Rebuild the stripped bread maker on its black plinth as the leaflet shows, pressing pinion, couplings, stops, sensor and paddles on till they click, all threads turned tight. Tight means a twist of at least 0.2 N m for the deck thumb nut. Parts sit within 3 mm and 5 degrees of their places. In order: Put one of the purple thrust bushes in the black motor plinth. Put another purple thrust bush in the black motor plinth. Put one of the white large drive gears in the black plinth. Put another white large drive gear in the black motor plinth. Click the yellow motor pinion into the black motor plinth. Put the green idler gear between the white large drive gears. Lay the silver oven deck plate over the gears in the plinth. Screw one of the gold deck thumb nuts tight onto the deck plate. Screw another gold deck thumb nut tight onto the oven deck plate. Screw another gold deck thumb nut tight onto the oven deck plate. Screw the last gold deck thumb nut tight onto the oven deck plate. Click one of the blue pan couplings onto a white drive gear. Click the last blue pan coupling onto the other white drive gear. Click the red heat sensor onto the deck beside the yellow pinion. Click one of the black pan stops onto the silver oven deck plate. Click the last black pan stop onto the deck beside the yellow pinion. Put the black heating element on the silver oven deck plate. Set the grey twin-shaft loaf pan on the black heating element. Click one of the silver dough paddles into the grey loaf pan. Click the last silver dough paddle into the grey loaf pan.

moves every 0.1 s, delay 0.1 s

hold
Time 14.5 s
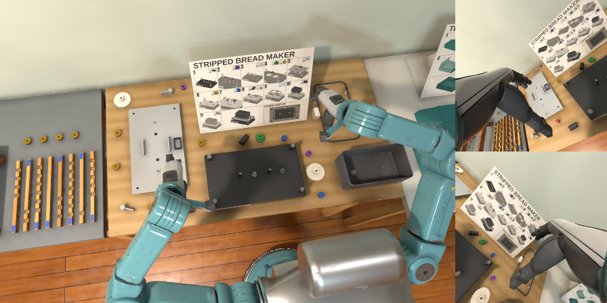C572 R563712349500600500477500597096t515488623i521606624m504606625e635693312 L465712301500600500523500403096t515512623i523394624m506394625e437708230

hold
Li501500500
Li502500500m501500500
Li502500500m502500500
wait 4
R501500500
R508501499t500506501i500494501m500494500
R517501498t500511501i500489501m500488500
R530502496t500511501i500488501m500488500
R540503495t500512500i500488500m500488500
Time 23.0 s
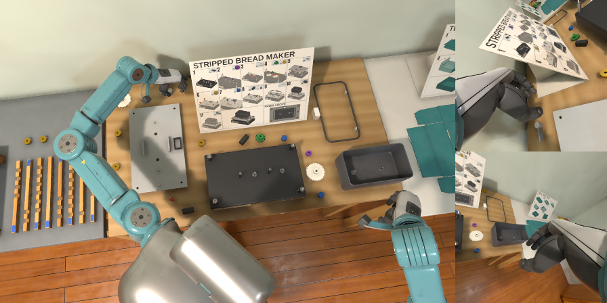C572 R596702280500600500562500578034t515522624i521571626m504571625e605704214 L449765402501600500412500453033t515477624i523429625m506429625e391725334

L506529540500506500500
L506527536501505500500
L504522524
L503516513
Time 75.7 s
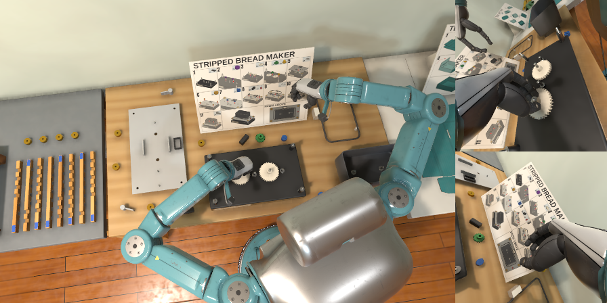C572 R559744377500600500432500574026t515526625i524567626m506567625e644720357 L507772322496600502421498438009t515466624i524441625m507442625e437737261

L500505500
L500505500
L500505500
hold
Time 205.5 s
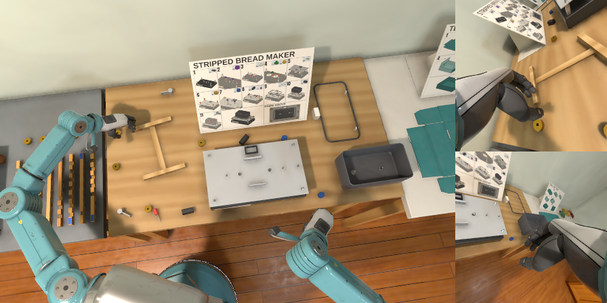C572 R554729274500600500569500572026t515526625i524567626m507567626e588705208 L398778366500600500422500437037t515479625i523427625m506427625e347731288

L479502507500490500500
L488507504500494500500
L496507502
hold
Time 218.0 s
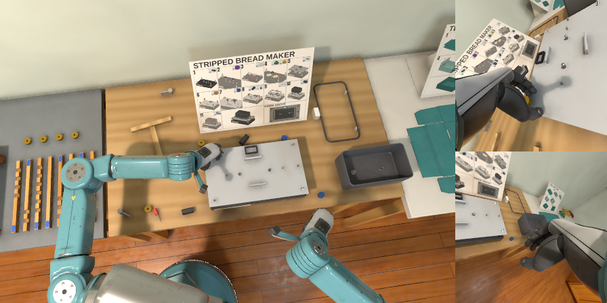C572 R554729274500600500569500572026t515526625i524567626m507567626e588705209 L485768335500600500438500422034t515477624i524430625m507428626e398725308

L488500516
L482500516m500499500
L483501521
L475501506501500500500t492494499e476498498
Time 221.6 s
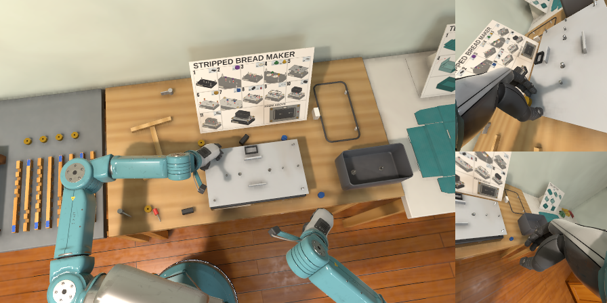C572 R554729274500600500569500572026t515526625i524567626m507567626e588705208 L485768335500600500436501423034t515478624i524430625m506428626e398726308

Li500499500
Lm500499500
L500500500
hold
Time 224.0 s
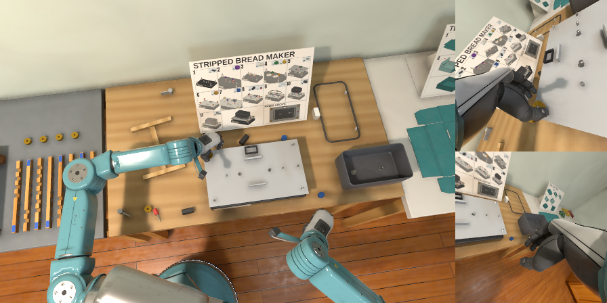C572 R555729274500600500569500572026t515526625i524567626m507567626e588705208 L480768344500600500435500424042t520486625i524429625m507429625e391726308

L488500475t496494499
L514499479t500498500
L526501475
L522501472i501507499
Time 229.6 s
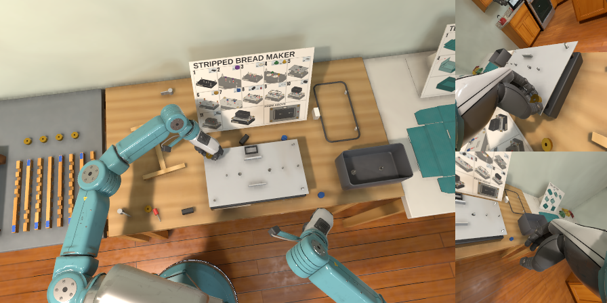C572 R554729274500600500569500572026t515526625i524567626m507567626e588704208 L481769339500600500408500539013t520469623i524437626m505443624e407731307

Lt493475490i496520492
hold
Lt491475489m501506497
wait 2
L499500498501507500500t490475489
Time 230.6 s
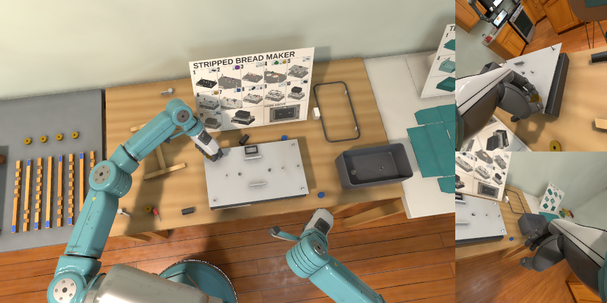C572 R555729274500600500569500572026t515526625i524567626m507567626e588704208 L481769340501600500419501559013t521469623i524437626m505444624e416728306

L499500497500505501500
Lt502475491i496525490m501506498
Lt514481494i497520493m500508496
Li498519493
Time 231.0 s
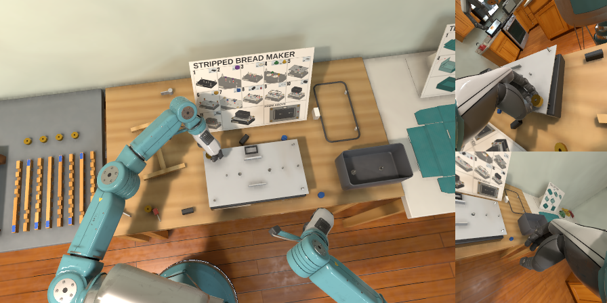C572 R555730274500600500569500572026t515526625i524567626m507567626e588704208 L482769338501600499423501564000t503453617i521443625m506446624e418728305

Li500517494m499511495
Lt512489496i498518493m499512494
Lt512488496m500513493
Li494517493m501514492
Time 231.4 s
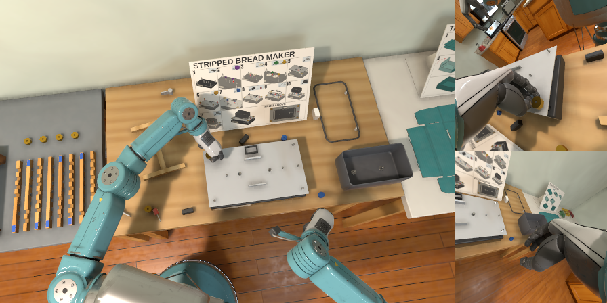C572 R555730274500600500569500572026t515526625i524567626m507567626e588704208 L482769338501600500423501564000t505450617i527446625m504445625e418728305

L492499503501495502500t512491497i493514494m500512493
L492496502501488502500t509506503i495503498m497502497e477500506
L492492502500487501500t506522506i498489500m498490499
L492489502500492501500t506528507i500486500m500485500
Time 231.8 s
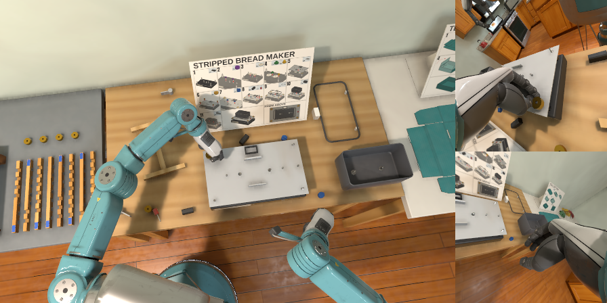C572 R555730274500600500569500572026t515526625i524567626m507567626e588705208 L482768338500600500418500557000t505449617i524444626m506443625e413728307

L494490501t508532507i501484499
L498493501t509524504i500491500
L500494501t505507501
Lt502499500i499500500
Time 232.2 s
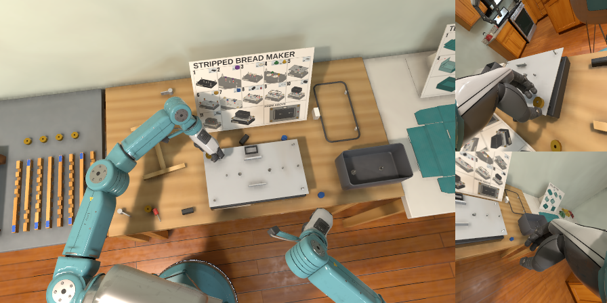C572 R554729274500600500569500572026t515526625i524567626m507567626e588705208 L480764339499600500415499553039t515482625i524428625m506429626e411726307

Lt499495500
Lt499497500i500501500
hold
hold
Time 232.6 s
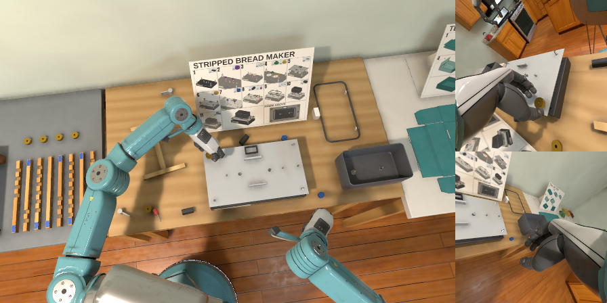C572 R554729274500600500569500572026t515526625i524567626m507567626e588705208 L480764339499600500415499553035t516478625i524429625m506429626e411726307

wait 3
L500500500500497500500
L500500500500494499500
L500500500500489499500
L500500500500485500500
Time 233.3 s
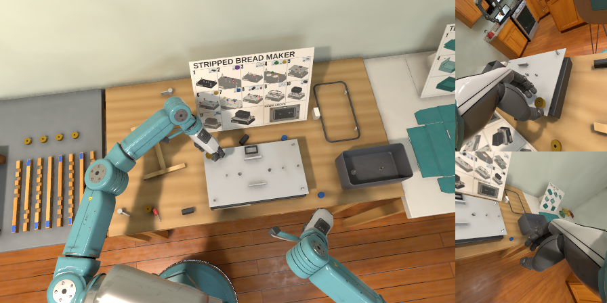C572 R554729274500600500569500572026t515526625i524567626m507567626e588705208 L480764339500600500412500548035t516478625i524429625m506429626e408727308

L500500500500483500500
L500500499500482500500
L500500500500482500500e480499500
L500500500500481499500
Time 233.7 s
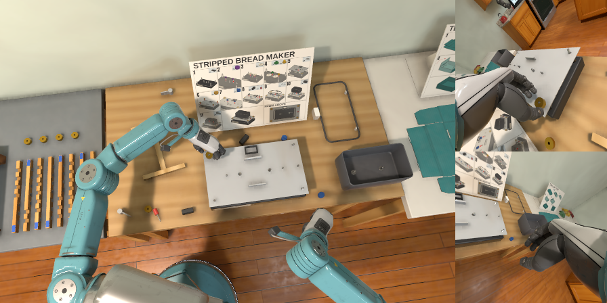C572 R554729274500600500569500572026t515526625i524567626m507567626e588705208 L480764339499600500403499524035t516478625i524429625m506429626e400728308

L500499500500481499500
L500500500500482500500
L500500500500482500500
L500500500500481499500
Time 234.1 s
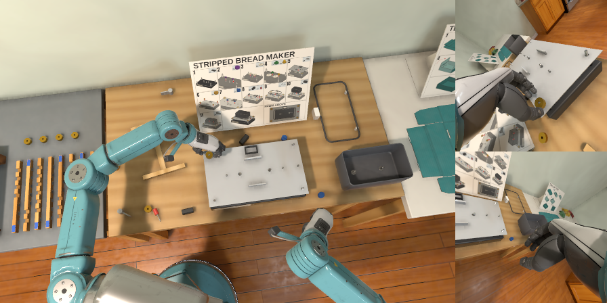C572 R554729274500600500569500572026t515526625i524567626m507567626e588705208 L480764339499600500400500497034t516478625i524429625m506429626e394728308

L500500500500481499500
L500500500499481500500
L500500500500482500500e495492500
L500500500500482500500
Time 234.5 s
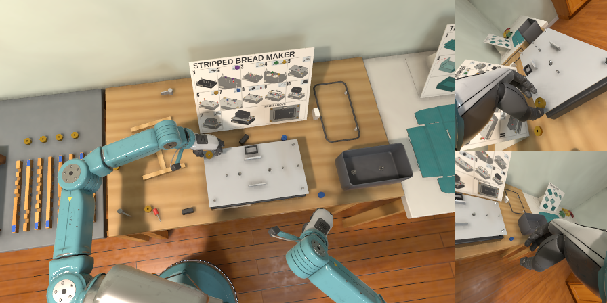C572 R554729274500600500569500572026t515526625i524567626m507567626e588705208 L480764339500600500405500469034t516478625i524429625m506429626e390726308

L500499500500481500500
L500499500500481500500
L500500500500481500500
L500500500500481500500
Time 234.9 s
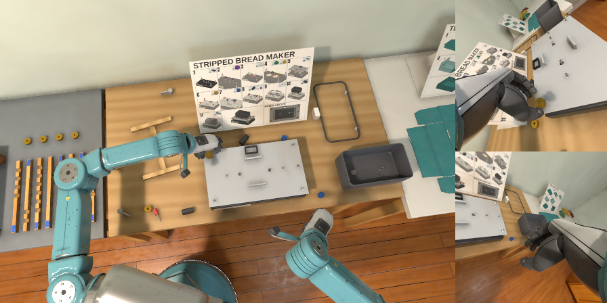C572 R554729274500600500569500572026t515526625i524567626m507567626e588705208 L480764339500600500417500445034t516478625i524429625m506429626e390723308

L500500500500481500500
L500500500500482500500
L500500500500482500500e508494501
L501500499500482500500
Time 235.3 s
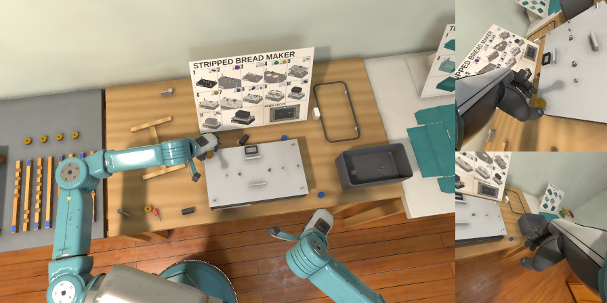C572 R554729274500600500569500572026t515526625i524567626m507567626e588705208 L480764339500600500435500424034t516478625i524429625m506429626e393722308

L500502500500482500500
L500505500500484500500
L500511500500490500500
L500515499
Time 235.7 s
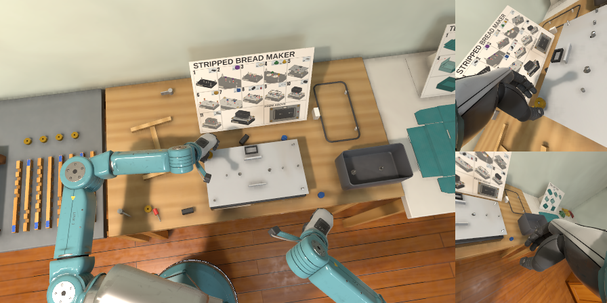C572 R554729274500600500569500572026t515526625i524567626m507567626e588705209 L480765339500600500455500411034t516478625i524429625m506429626e396722308

L500512499
hold
hold
hold
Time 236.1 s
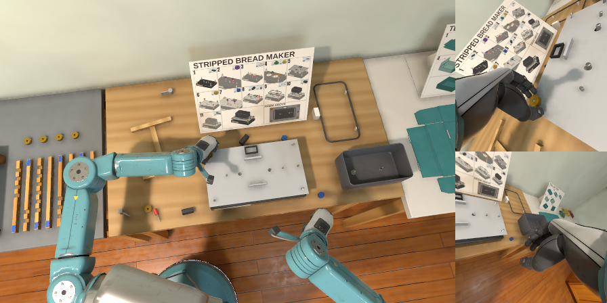C572 R554729274500600500569500572026t515526625i524567626m507567626e588705209 L480769339500600500456500410034t516478625i524429625m506429626e396724308

Lt500494500i500505500m500506500
L500500501500501500500
Li500505500m500506500
Lt499495500i500505500m500506500
Lt499500500i500505500m500506500
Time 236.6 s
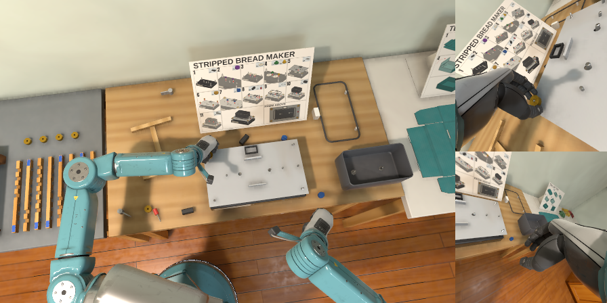C572 R554729274500600500569500572026t515526625i524567626m507567626e588705209 L480769339500600500455500411024t516473625i524434625m506435626e396724308

L500500500500501500500i500505500m500506500
L500500500500507500500i500506500m500501499
L500500500500514500500t500493498i499503499m500504498
L500500499500518500500t502480494i498507497m500509496e490499499
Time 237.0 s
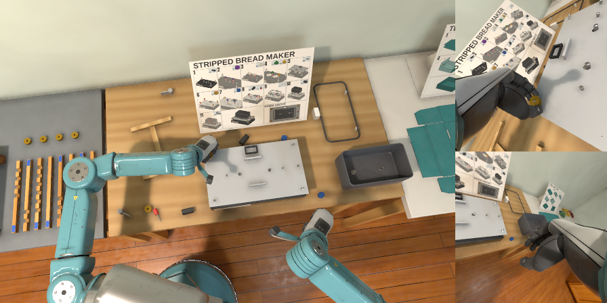C572 R555729274500600500569500572026t515526625i524567626m507567626e588705209 L481769339500600500449500414020t515474625i524439626m506438626e394724308

L500500499500518500500t503471490i497512495m499513494
L500500500500518500500i498513495m499513494
L500500500500518500500t501479493i499512496m499510496
L500500499500518500500
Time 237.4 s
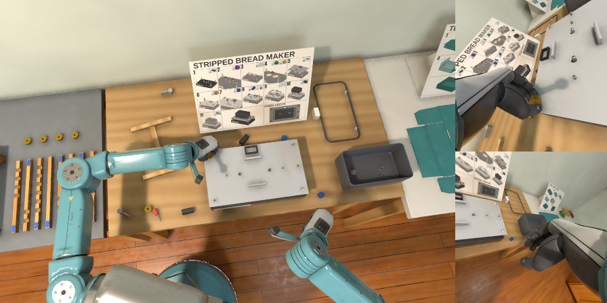C572 R554729274500600500569500572026t515526625i524567626m507567626e588704208 L480769339500600500428500430016t517470624i524438625m506441625e391724308

L501500499500518500500t499477492i498513495
L501500499500518500500t499475491i497515495m500510496
L500500499500518500500t499472489i497516494m500511494
L500500499500519500500t498471488i497517494m500512494
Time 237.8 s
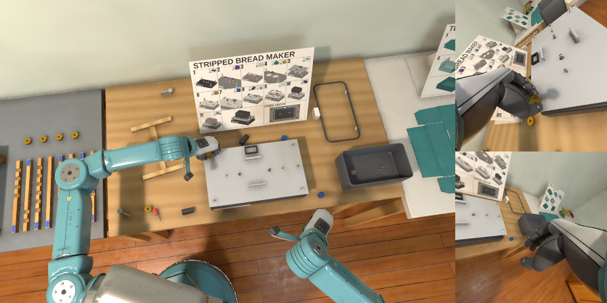C572 R554729274500600500569500572026t515526625i524567626m507567626e588704208 L480769339500600501413500451015t519470624i524438625m505442625e389726308

L501500499499519500500m500511494
L501499499499519500500t495472489
L501499499500519500500
L501499498500519500500t492473489i496518493m501509496e507501501
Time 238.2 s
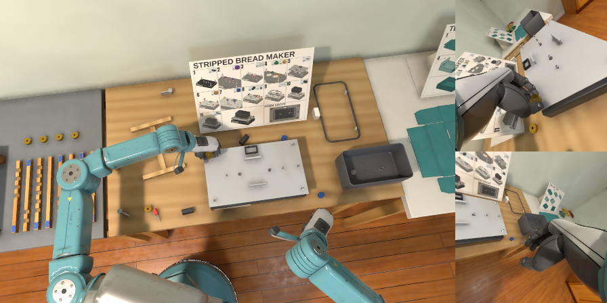C572 R554729274500600500569500572026t515526625i524567626m507567626e588704208 L480769339500600500403500476013t522468624i525437626m505444624e391728308

L501499498500517500500
L502499497500512500500t489474488
hold
Lt487473488m501506496
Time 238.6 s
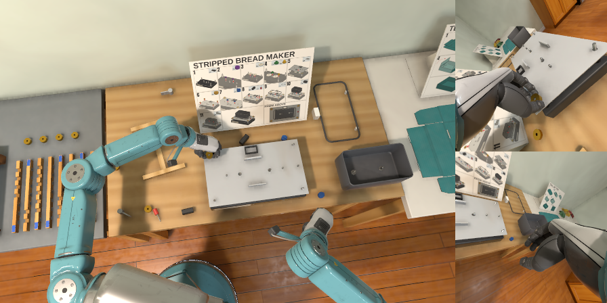C572 R554729274500600500569500572026t515526625i524567626m507567626e588705209 L480769340501600500400501494012t524468624i524437626m505445624e393729308

hold
L501499497t485473488
hold
hold
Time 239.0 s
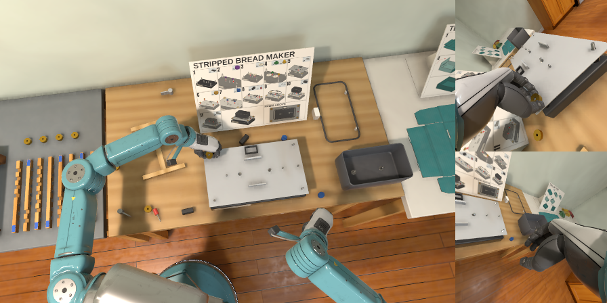C572 R554729274500600500569500572026t515526625i524567626m507567626e588705209 L480769340501600500400501494012t524468624i524437626m505445624e393729308

L501499497500508500500t484473488m501506497
L501499497500515501500
L502499496500518501500
L502500495500517501500i496523491m500507497
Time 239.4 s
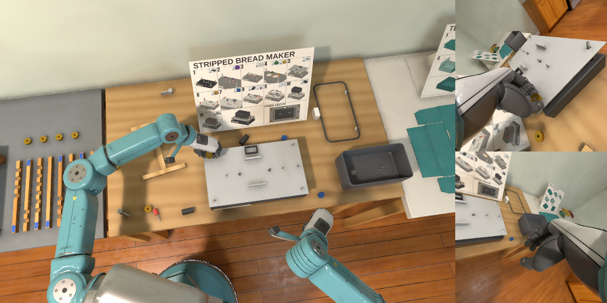C572 R554729274500600500569500572026t515526625i524567626m507567626e588705208 L480769340501600501400501507006t507463621i524436626m506446623e396730308

L499499494500511500500t514481493i497519494m499509495
L496499497500505501500t514487496m499511495
Lm499512494
L494502499t513489496i497515494m499514493
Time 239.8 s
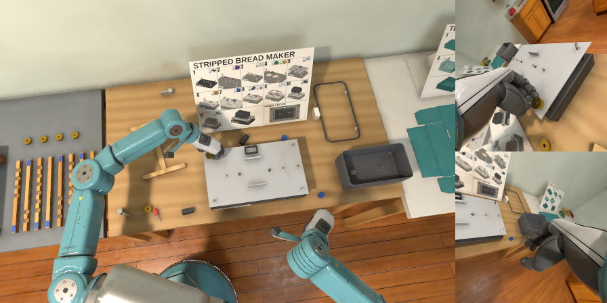C572 R555729274500600500569500572026t515526625i524567626m507567626e588705208 L482768339502600501402501520000t505449616i524443625m507445625e399730308

Lm498515492
Lt512489496m498516492
Li496516494
hold
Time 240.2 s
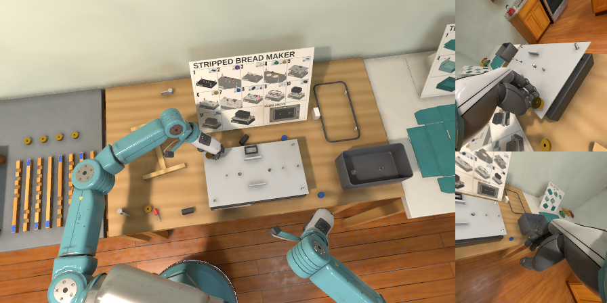C572 R555730274500600500569500572026t515526625i524567626m507567626e588705208 L482768339502600501402501520000t504449617i525444625m501444626e399730308

Lt514487495
L493501501499495501500t513491497i496512495m504514493
L493498501499488501500t511505503i499501498m504504496
L493495501500487502500t509521506i500489500m504491499
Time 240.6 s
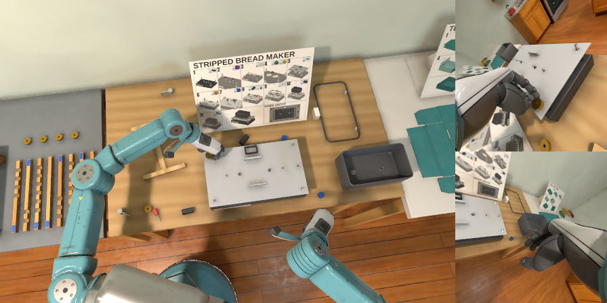C572 R555730274500600500569500572026t515526625i524567626m507567626e588705208 L482768339502600500401502516000t504449617i524444625m503444626e397730308

L494492500500492502500t508528507i501486500m502485499
L496492499t509530507i500487500m502486500
L498493500t509524503i500493500
L500494501t504507501m501497500
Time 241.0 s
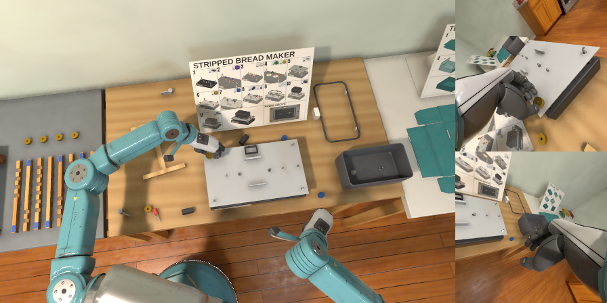C572 R554729274500600500569500572026t515526625i524567626m507567626e588705209 L480765339500600500400500506032t513476624i524429625m506430625e395728308

L500497500t501499500
Le499496500
Lt499497500
hold
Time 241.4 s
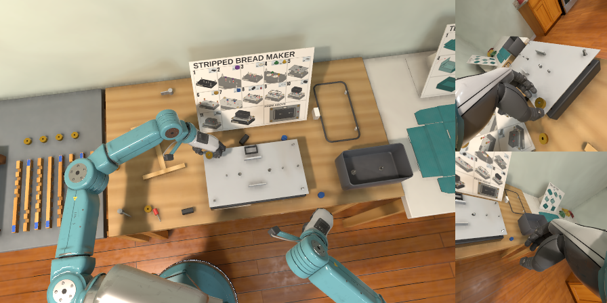C572 R554729274500600500569500572026t515526625i524567626m507567626e588705209 L480764339500600500400500506035t516479625i524428625m507428625e396726308

hold
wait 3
L500500500500497500500
L500500500500494500500
L500499500500490500500
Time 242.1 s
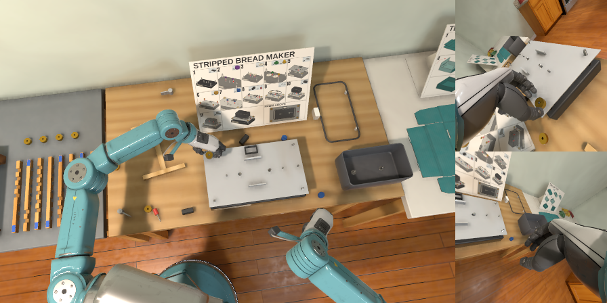C572 R554729274500600500569500572026t515526625i524567626m507567626e588705209 L480764339500600500400500503035t515478625i524428625m507428625e395726308

L500499500500486500500
L500500499500484499500
L500500499500483499500
L500500500500482500500
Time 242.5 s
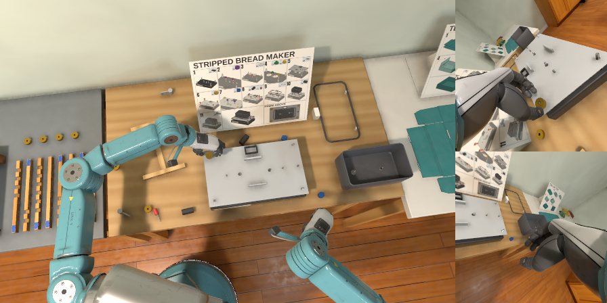C572 R554729274500600500569500572026t515526625i524567626m507567626e588705209 L480764339500600500401500483035t515478625i524428625m507428625e391725308

L500500500500482500500
L500500500500482500500
L500500500500482500500e498491499
L500500500500482500500
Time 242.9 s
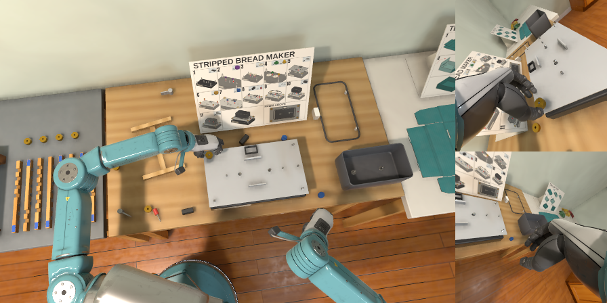C572 R554729274500600500569500572026t515526625i524567626m507567626e588704208 L480764339500600500409500458035t515478625i524428625m507428625e389722308

L500499499500482500500
L500501499500482500500
L500500500500482500500
L500500500500482500500
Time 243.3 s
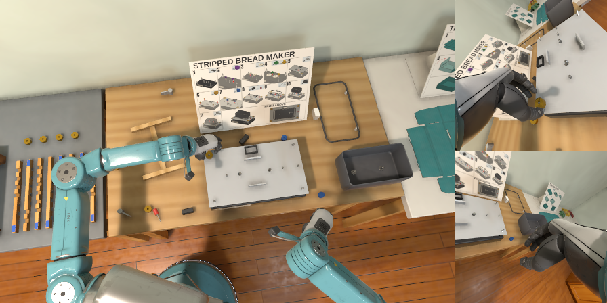C572 R554729274500600500569500572026t515526625i524567626m507567626e588704208 L480764339500600500424500435035t515478625i524428625m507428625e390720308

L500500500500482500500
L500502499500483500500
L500505499500485500500e508497501
L500511500500491500500e506500501
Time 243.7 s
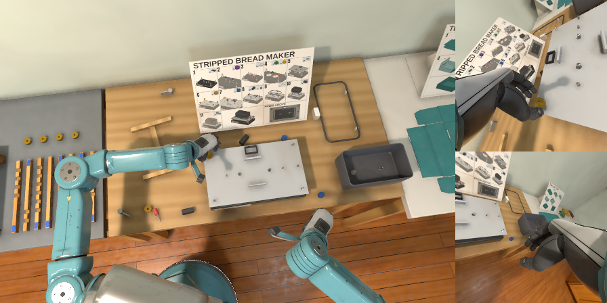C572 R554729274500600500569500572026t515526625i524567626m507567626e588704208 L480764338500600500443500418035t515478625i524428625m507428625e393719308

L500515500
L500511500
L500504500500500500500
L500501500
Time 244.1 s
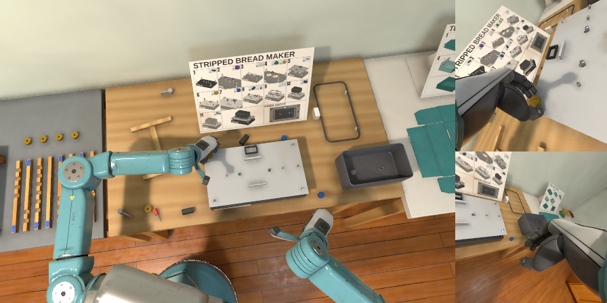C572 R554729274500600500569500572026t515526625i524567626m507567626e588705208 L480769339500600500447500415035t515478625i524428625m507428625e394721308

hold
hold
Lt500494500i500505500m500505500
hold
Lt500494500i500505500m500505500
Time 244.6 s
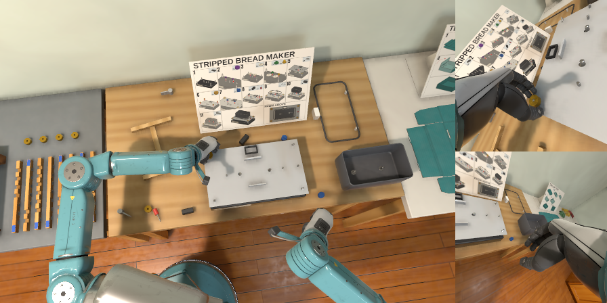C572 R554729274500600500569500572026t515526625i524567626m507567626e588705208 L480769338500600500447500415030t515475625i524431625m507431625e394721308

Lt500495500i500505500m500505500
Lt500495500i500505500m500505500
L500500500499501500500t500500499i500505500m500505500
L500500500500508500500m499500500
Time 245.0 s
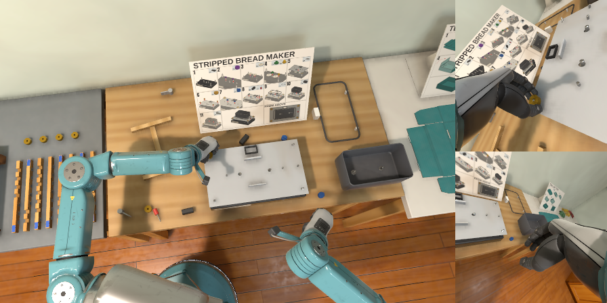C572 R554729274500600500569500572026t515526625i524567626m507567626e588705208 L480769338500600500447500415020t516471625i524436626m507436626e394721308

L500500500500515500500t501487496i499505498m499505497
L500500499500518500500t502474492i498509497m499510496
L500500500500518500500t503467487i497514494m500514493
L500499500500519500500i497515494m500513494
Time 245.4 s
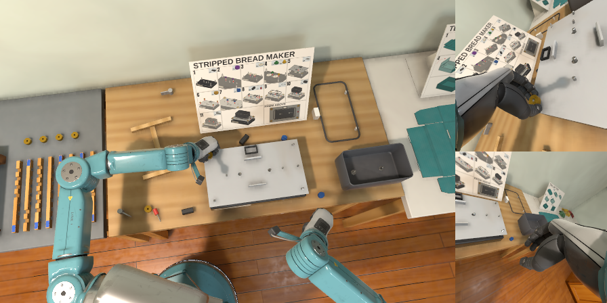C572 R554729274500600500569500572026t515526625i524567626m507567626e588705208 L480769338500600500431500428017t517469624i524437625m506437625e391722308

L501499500500519500500t501470488i497516494
L501499499500519500500
L501499499500519500500i498517494m500511495
L501499499500519499500e500501500
